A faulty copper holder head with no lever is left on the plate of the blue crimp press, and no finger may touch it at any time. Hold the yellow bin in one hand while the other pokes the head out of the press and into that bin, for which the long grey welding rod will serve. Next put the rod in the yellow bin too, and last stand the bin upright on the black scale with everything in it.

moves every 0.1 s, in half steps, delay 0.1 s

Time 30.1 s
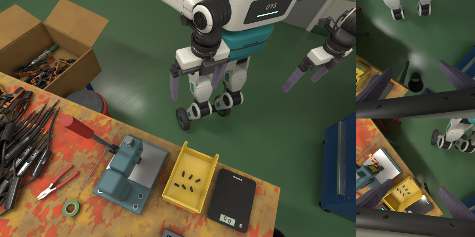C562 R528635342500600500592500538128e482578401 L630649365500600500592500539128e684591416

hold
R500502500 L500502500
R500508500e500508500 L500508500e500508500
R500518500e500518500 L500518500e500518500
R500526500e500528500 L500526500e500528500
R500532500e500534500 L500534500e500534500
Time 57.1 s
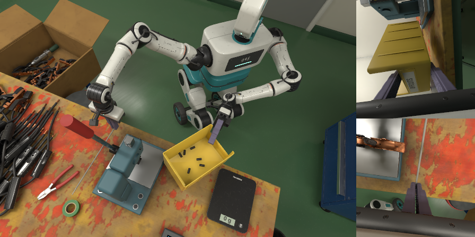C562 R448718349500600500408500539004e476646418 L553709324456500410500600500069e653687401

R494498500499496501500 L502498507497502503500
R486496500500490503500 L502496516497506503500
R473492502502482507500 L502496530499510501500
R463490504502474510500 L502496544499516501500
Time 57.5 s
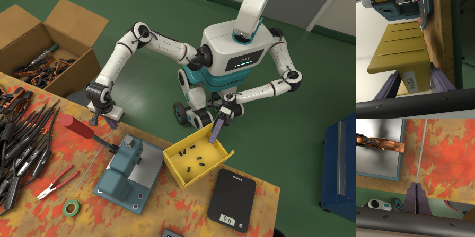C562 R446717349499600500406499534004e476647418 L553709326453500412500600500069e656686401

R456488505500470511500 L504496556497522503500e544472509
R451486505502468513500 L506496566497524503500e547468512
R449486504502466513500 L506496572499524501500e551484513
R451486503502466513500 L505496571499526501500e556498514
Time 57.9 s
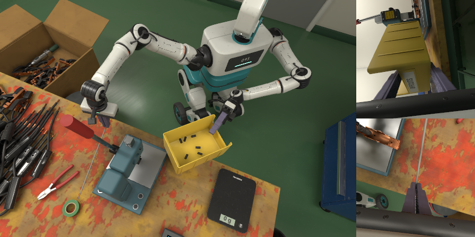C562 R436715350490600500401490511004e475648417 L555709339438500421500600500069e667681403

R449486504502466513500 L500500569499526501500e553508514
R451486503502466513500 L496506565499526501500e546516513
R451486503502466513500 L490512560501526501500e534522510
R451486503502466513500 L483518553503526503500e528530508
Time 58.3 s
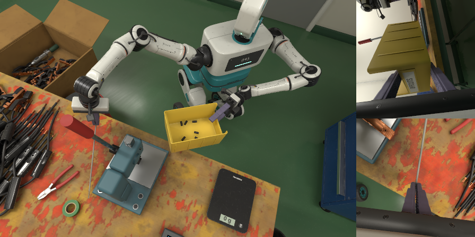C562 R425712351481598498403481484004e474650417 L555710354423501436501600501069e677683406

R451486503502466513500 L474526547506524503500e518540504
R451486503502466513500 L468532539506524503500e506550500
R452486501502466513500 L463538531507524501500e499558499
R452486501500466511500 L458544526510524501500e489568497
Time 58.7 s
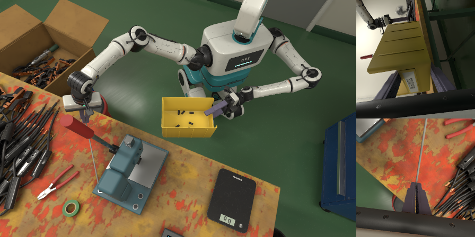C562 R414709352473596494413473459004e473652418 L549717364412504453502600505069e679692407

R452486501500468511500 L451546522510524501500e482580499
R452486501502468513500 L448552520510522501500e473592502
R453486500502466513500 L447552515511520503500e465600508
R455486498502466513500 L448552514513520501500e457606517
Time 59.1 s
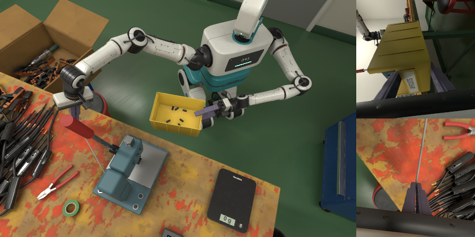C562 R403706352467594488429467438004e471655419 L538728369405509471505599513069e673710407

R462490491500466511500 L453548505513516501500e452588515
R467492482500466511500 L456538500511512503500e449564513
R477496469496466510500 L459532494511506500500e451546508
R488502458493466510500 L463528490511504500500e453530505
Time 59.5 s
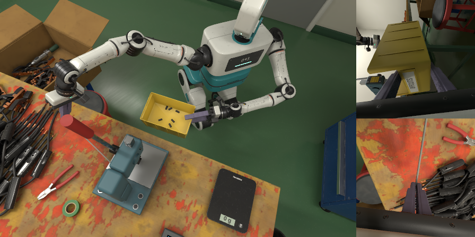C562 R395704350464591479450462422004e469658417 L528739370402513484509597522069e662723409

R496506449492468509500 L470524488511502500500e459520502
R504506446492472506500 L474518486510500498500e462516502
R507506457493480504500 L480514489507500501500e470510502
R506504473494488503500 L486508492506500503500e477510503
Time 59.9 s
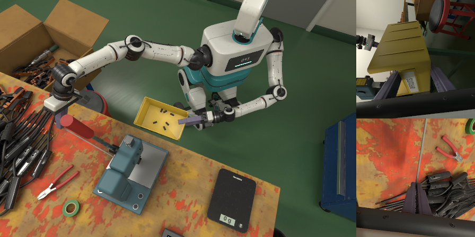C562 R394705339465587466471456415004e468662415 L521744367403518486513595529069e654725409

R503502489 L493504496e489510503
Le497508503
hold
L501496501502500504500
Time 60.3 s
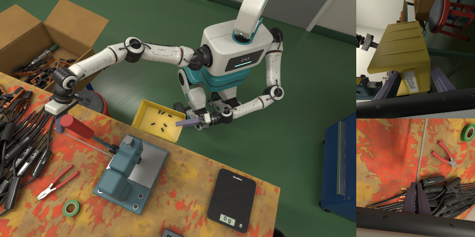C562 R395706336466586463475454415004e468663415 L520745367403518487513594531069e652725409

R500498500500498500500
hold
hold
R507500513504502498500
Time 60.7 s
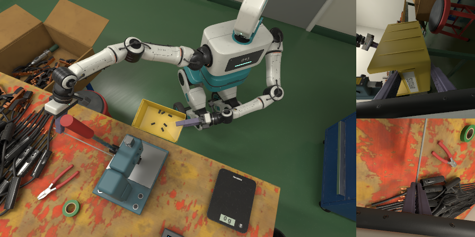C562 R394705336466586463476454415004e468663415 L520745367402518487513594532069e652725409

R512500528506504497500
R517498541508506497500
R518500548511506494500
R522500549511508494500
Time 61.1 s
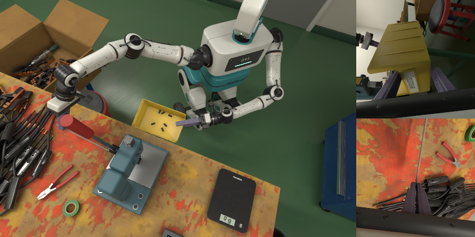C562 R397705343466589469472459414004e468659421 L520745367402518487513594532069e652725409

R524500548510508496500
R527498547507510496500
R528500546507512496500
R527500545506512497500
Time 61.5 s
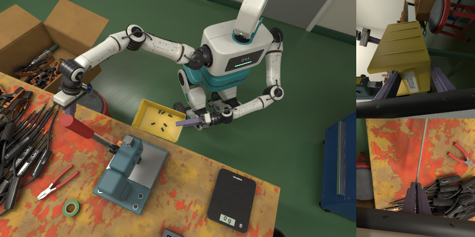C562 R403706353467591477464465414004e470654430 L520745367402518487513594532069e652725409

R528500543504512496500
R529500545504514496500
R529500545506512497500
R531500543507510496500
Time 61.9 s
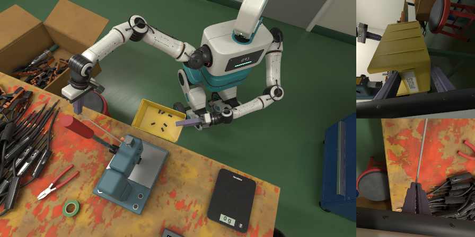C562 R409706363467593483454468417004e472650438 L520745367402518487513594532069e652725409

R532498539508508494500
R530498532508506494500
R525500526507504493500
R513500515
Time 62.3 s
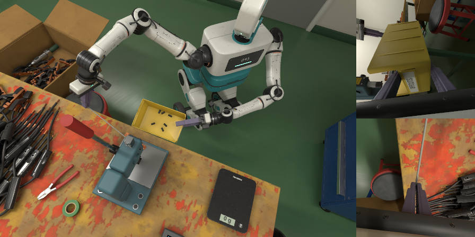C562 R416706370469595490448475418004e475647442 L520745367402518487513594532069e652725409

R503500506501500499500
R500500500
hold
hold
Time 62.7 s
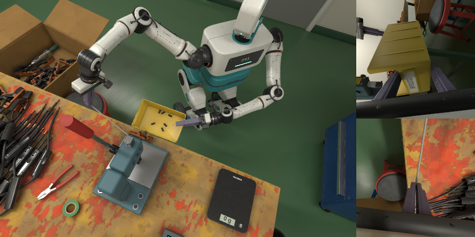C562 R417706372470595492448477418004e475647442 L520745367402518487513594532069e652725409

hold
hold
hold
hold
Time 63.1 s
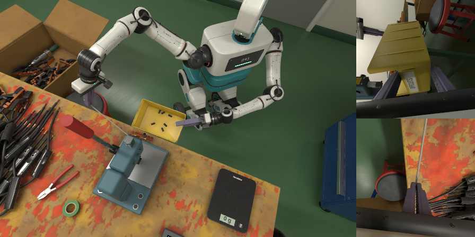C562 R417706372470595492448476418004e475647442 L520745367402518487513594532069e652725409

hold
R496498499503496500500
R490496496504490498500
R484494490508486497500
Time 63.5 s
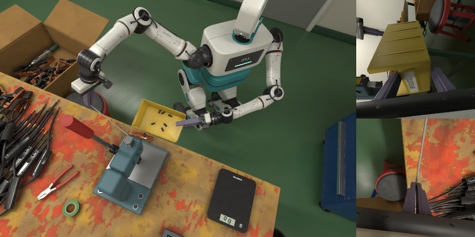C562 R416705371471595492450478416004e474647440 L520745367402518487513594532069e652725409

R480492486511482497500
R480494481511480500500
R484496479508482500500
R493506485504488501500
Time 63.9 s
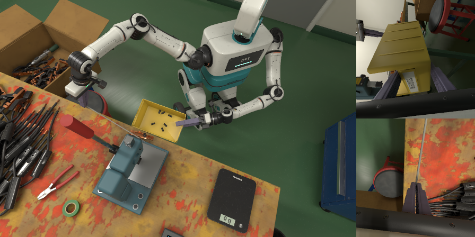C562 R412704368474596496461486409004e472650431 L520745367402518487513594532069e653725409

R498518493503494503500
R500522497
R501522499
R503518503
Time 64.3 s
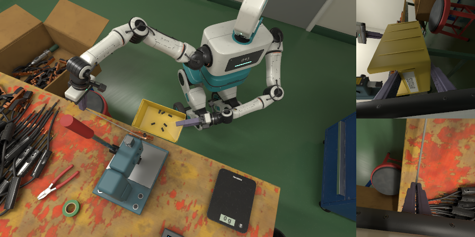C562 R411708366473596497465487407004e472651431 L520745367402518487513594532069e652725409

R503510506501500499500
R504504507504498498500
R507500507507496498500
R512498511508494497500
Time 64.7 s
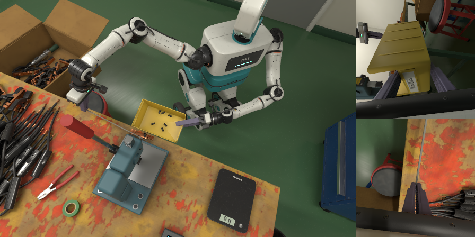C562 R412710367474596498466489407004e472651431 L520745367402518487513594532069e652725409

R514500514510494496500
R514500514507492498500
R514498514503492500500
R507498510
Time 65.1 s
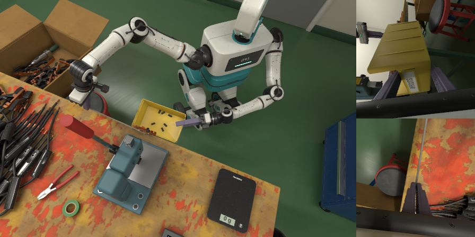C562 R415710370475597502471495405004e472650432 L520745367402518487513594532069e652725409

hold
hold
hold
R507490507 L510496504499498504500
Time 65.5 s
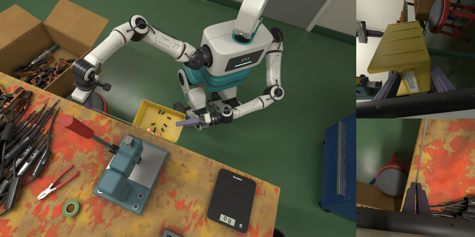C562 R416710371475597502472495404004e472650433 L520746367403518487513594532069e653725409

R514478514501502501500 L523496505494494506500
R527456523502504504500 L538496509489488506500
R543444533503506506500 L546498513486484506500
R566452538506506506500e517482546 L547498514483482506500
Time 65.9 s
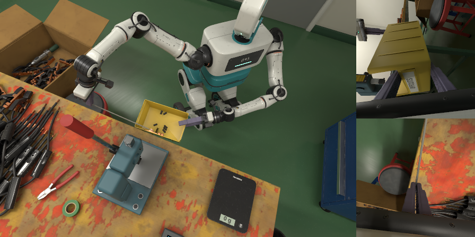C562 R420704374473596504470495405004e476644438 L526746368404515478509596527069e662724410

R586472535506506506500e498510554 L544498512479480508500e541478500
R593488533504506504500e491524550 L540498510478478506500e530478498
R597494532504506504500e498514540 L537494513479480508500e526504508
R601496530504506504500e498514528 L538498509480480506500e522520515
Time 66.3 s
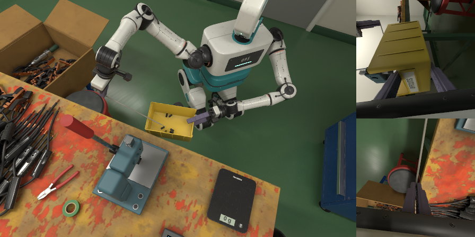C562 R439698382468594508466497406004e477646450 L536747370409508460503599513069e669719409

R601498530504506501500e502506521 L533494509483482506500e519528518
R598504527506506503500e510490512 L523496505487488505500e513524515
R601514524506508506500e501494499 L513496504490494504500e507520513
R597530517507510507500e491502478 Le503514508
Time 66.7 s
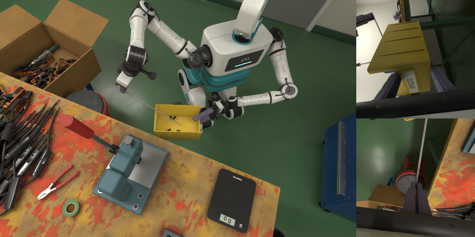C562 R461698387464592513462498408004e478646453 L542746371414501450500600502069e672723411

R587544511507512507500e495494462 Le502508504
R572552502506510506500 Le500508503
R557552499504506504500 Le502508504
R538548495 Le502508504
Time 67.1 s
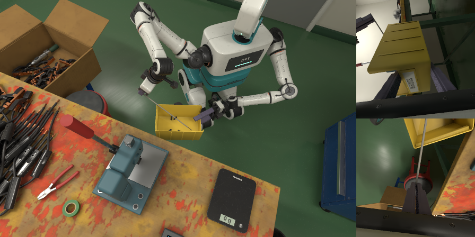C562 R478707389459589520455499411004e478644444 L543747371414501449500600501069e672723411

R524540492 L500496500497498503500e502508504
R514532494 Le502508504
R510524496 L499496501499500504500
R507512498
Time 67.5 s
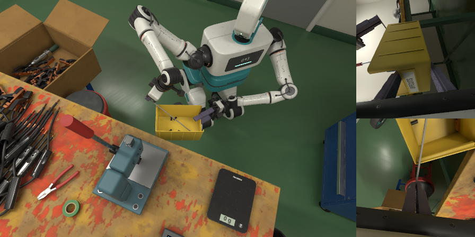C562 R483716388459589521455500411004e476644439 L543747371415501448500600501069e672723411

hold
R501500499
hold
hold
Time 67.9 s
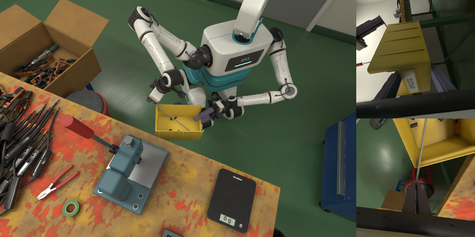C562 R483717387459589521455500411004e476645439 L543747371414500448500600501069e672723411

hold
hold
L499494501
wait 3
R500500500500500500520
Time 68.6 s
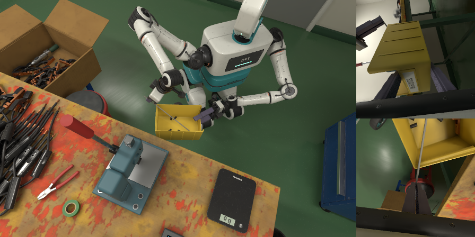C562 R483717387459589521455500411004e476645439 L543746371414500448500600501069e672723411

hold
hold
hold
hold
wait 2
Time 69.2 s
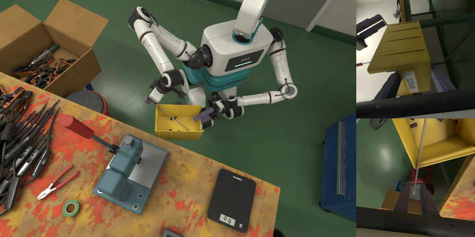C562 R483717387459589521455500411024e476645439 L543746371414501448500600501069e672723411

hold
R497490503
R493478504 L501494501
R485460507 L508486500
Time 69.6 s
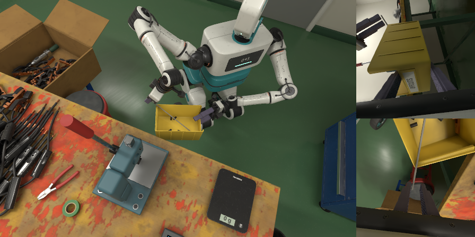C562 R483715388459589521455500411024e477644440 L543746372414501448500600501069e672723411

R473446513 L518472498499496504500
R457444522 L531450496497494506500
R444448527 L544434495497492506500
R443454525 L552424492497492503500e539420491
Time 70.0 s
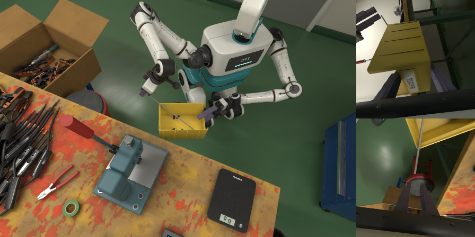C562 R474703392459589520455500411024e478645450 L549737370417500445500600501069e678715410

R450460524 L555418492497490503500e538408492
R462472519 L558418489497490506500e537414502
R478484512 L560420483497488506500
R489492506 L561428467499484504500
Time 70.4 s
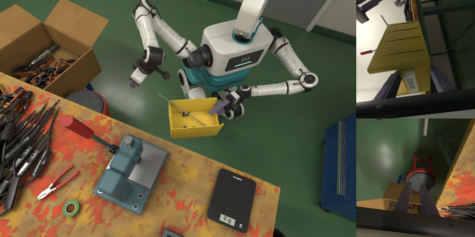C562 R466697396460589521455500411024e479646456 L562721368422501438500600501069e686694410

L562438449497480506500
L561454431496476504500
L557468419497472503500
L553480412497470503500
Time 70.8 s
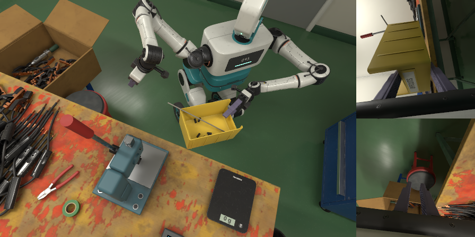C562 R465696397459589521455500411024e479646456 L575711353434501424500600501069e690684412

L547488410496472504500e484488490
L546492408496472504500e471470487
L546494408497472503500e467476485
L539496407497474503500e473498485
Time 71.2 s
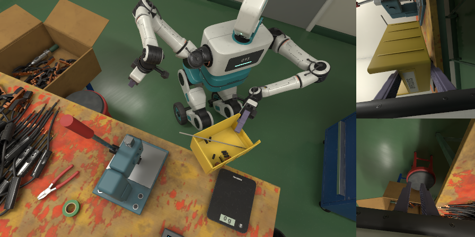C562 R465696397459589521455500411024e479646456 L585709333453501412500600501069e684678410

L534498406497478503500e471512484
L527502405497480503500e466520481
L522502405496482502500e458520480
L515504412496484502500e456526480
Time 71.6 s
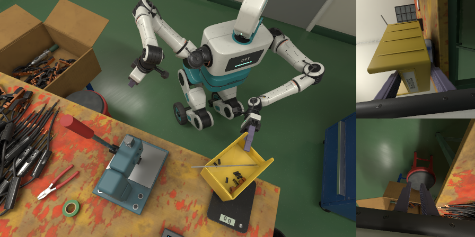C562 R465696397459589521455500411024e479646456 L591710311467501405499600501069e675680406

L514510422497486503500e459530483
L507516449496492502500e470530488
L504522479496496502500e484528493
L498514496e494520497
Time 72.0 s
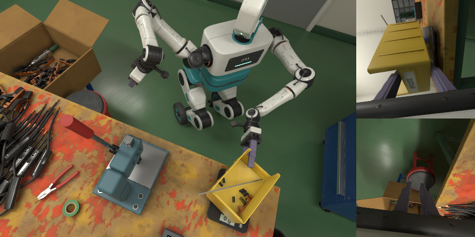C562 R465696397459589521455500411024e479646456 L593714299474501403499600501069e668685403

Le500510500
L499498501
hold
L500496500494500500500
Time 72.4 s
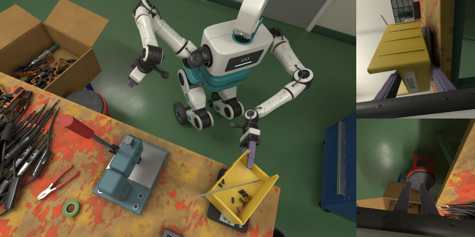C562 R465696397459589521455500411024e479646456 L593715299475501403499600501069e668686403

L500496500
L500500500
L500504500
L500506500
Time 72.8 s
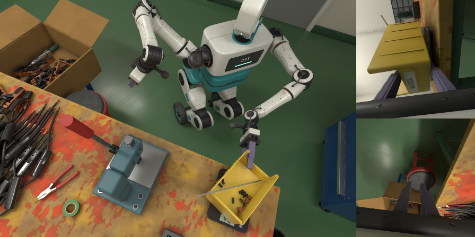C562 R465696397459589521455500411024e479646456 L593715299475500403499600500069e668687403

L499508501
L500504503
L501500501
L500498500
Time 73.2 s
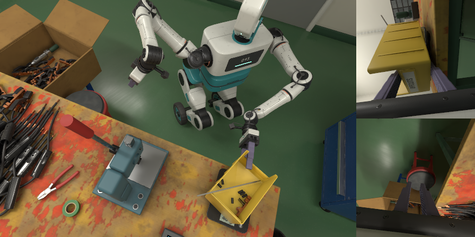C562 R465696397459589521455500411024e479646456 L593717299474500403500600500069e668688403

hold
hold
L500500500500500500510
L500500500500500500509
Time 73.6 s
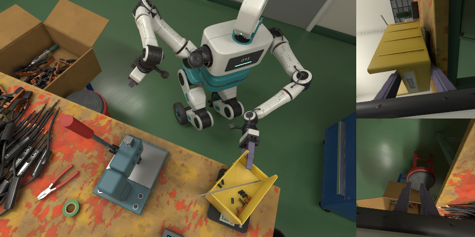C562 R465696397459589521455500411024e479646456 L593717299475500403500600500069e667687403

hold
hold
hold
hold
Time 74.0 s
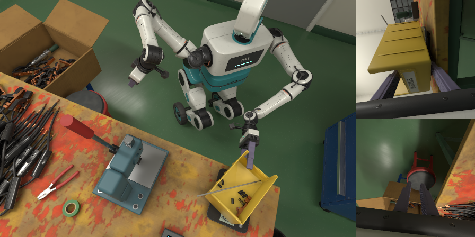C562 R465696397459589521455500411024e479646456 L593717299475500403500600500078e667688403

hold
hold
hold
hold
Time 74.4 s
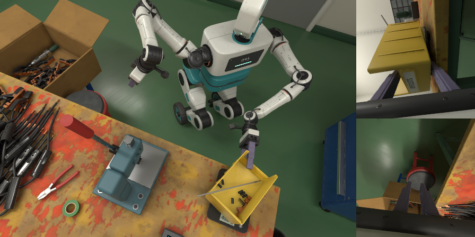C562 R465696397459589521455500411024e479646456 L593717299475500403500600500078e667688403

L500502500
hold
hold
hold
L503500514
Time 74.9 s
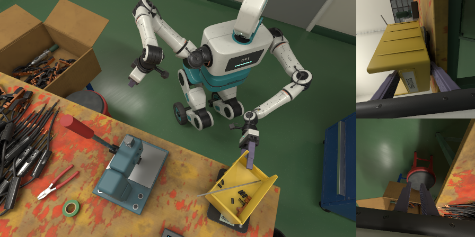C562 R465696397459589521455500411024e479646456 L593717299475500403500600500078e667688403

L506500531
L514500555
L520498577
L524492594
